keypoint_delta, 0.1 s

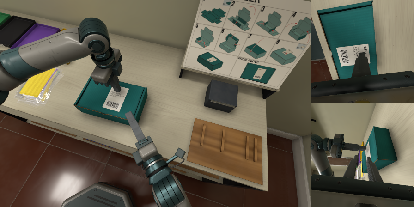R -87 495 182, -48 16 86, 7 99 -14, 31. L -159 527 327, 0 100 0, 27 0 96, 0. Base. Camera 629, 0 90 44, 100 0 0

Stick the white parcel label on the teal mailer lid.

R553477470498488500500508498 L491503473501500499501500499 B500500500
